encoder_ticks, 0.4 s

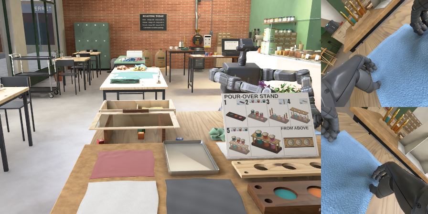R joints 97 -10 -94 26 -110 52 -144, 745 48 816, 4 1 -100, 99 14 4, 19, tips 16 33 122, 21 66 124, 4 69 124, -13 65 121, -27 68 109. L joints 107 31 -112 59 85 -42 32, 737 252 817, 3 0 -100, -100 6 -3, 36, tips 15 -22 124, 21 -72 126, 4 -72 125, -13 -72 122, -28 -75 109. Torso joints 175. Base. Camera 2404 -723 1391, -97 2 -26, 2 100 0
3154,1935,982,2344,799,2639,411,19,16,33,122,21,66,124,4,69,124,-13,65,121,-27,68,109,3265,2404,768,2718,3015,1569,2411,36,15,-22,124,21,-72,126,4,-72,125,-13,-72,122,-28,-75,109,175,0,0,2048

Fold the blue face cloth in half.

3151,1932,982,2337,800,2636,407,0,20,66,106,20,45,117,4,56,121,-13,62,121,-28,65,109,3262,2404,767,2718,3014,1572,2413,24,15,-27,124,21,-63,125,4,-65,125,-13,-64,121,-28,-67,109,175,0,0,2048
